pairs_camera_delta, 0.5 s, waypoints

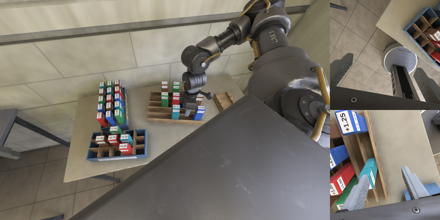R 113 -7 671, 0 54 84, -2 84 -54, 58. L -488 160 352, 0 54 84, 82 -48 31, 110. Base. Head -35 57. Camera 1619, 0 -54 -84

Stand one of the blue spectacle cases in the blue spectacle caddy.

R: position x=+103 y=-28 z=+58 rotation rx=+0.4 ry=+1.0 rz=+1.4 | L: position x=+0 y=+0 z=+0 | base forward=+0 left=+0 turn_left=+0.0
